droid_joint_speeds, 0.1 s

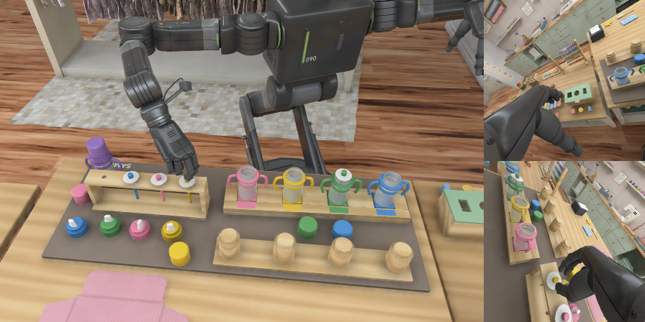R joints 90 105 -80 106 108 -60 -26, 363 -504 167, 0 0 -100, 92 40 0, 21, tips 15 29 124, 24 64 126, 6 65 126, -9 40 66, -22 39 60. L joints 116 64 -64 127 91 -103 62, 373 243 352, 0 0 -100, -100 0 0, 96, tips 15 12 123, 21 -106 124, 4 -106 125, -13 -107 122, -28 -104 102. Torso joints 235. Base. Camera 1028 -556 855, -67 20 -71, 30 95 -1

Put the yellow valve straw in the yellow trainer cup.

[-0.01, 0.01, -0.01, 0.00, 0.00, 0.02, -0.01, 0.78, 0.000, 0.000, 0.000, 0.000, 0.000, 0.000, 0.000, 0.000, 0.000, 0.000, 0.000, 0.000, 0.000, 0.000, 0.000, 0.00, 0.00, 0.00, 0.00, 0.00, 0.00, 0.00, 0.00, 0.000, 0.000, 0.000, 0.000, 0.000, 0.000, 0.000, 0.000, 0.000, 0.000, 0.000, 0.000, 0.000, 0.000, 0.000, 0.000, 0.000, 0.000, 0.00]
